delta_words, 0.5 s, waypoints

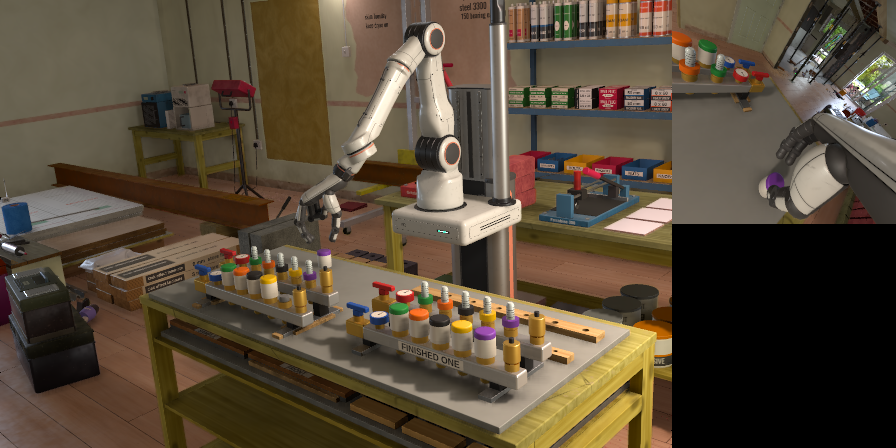R -97 626 2137, 1 100 -1, -97 1 23, 48, tips 22 32 177, 34 101 178, 9 101 178, -14 57 93, -30 56 85. Base. Camera 742, -2 27 96, 100 8 0

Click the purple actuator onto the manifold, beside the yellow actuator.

R right 5 down 18 away 20 tipaway 1 cw 2 close 1t499500500i500500500m500500500r500500500l500500500 B500500500
